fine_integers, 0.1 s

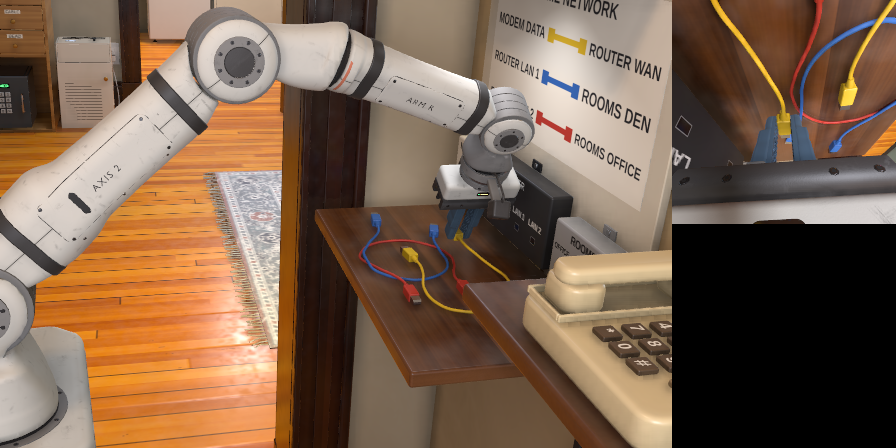R 723 105 903, 5 46 -89, -99 10 0, 14. Camera 154 -910 1370, 32 87 -38, 94 -32 5
72345,10478,90294,-18390,20431,4570,1392

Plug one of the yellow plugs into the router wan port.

72111,11141,92024,-17011,21392,4164,0
